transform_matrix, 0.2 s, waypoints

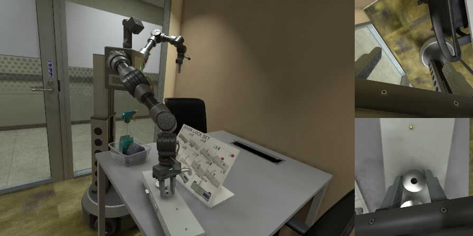R 459 -747 826, 12 -13 -98, -75 -66 0, 39. L 426 468 1283, 0 0 -100, 0 -100 0, 110. Base. Camera 470 -1385 1313, -1 97 -26, 99 4 10
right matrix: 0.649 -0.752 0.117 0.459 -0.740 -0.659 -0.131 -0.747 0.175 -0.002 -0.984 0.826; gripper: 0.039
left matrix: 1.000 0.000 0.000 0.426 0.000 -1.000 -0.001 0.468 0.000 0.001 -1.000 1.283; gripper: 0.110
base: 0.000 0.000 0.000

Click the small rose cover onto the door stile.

right matrix: 0.649 -0.752 0.117 0.459 -0.740 -0.659 -0.130 -0.747 0.175 -0.003 -0.985 0.825; gripper: 0.050
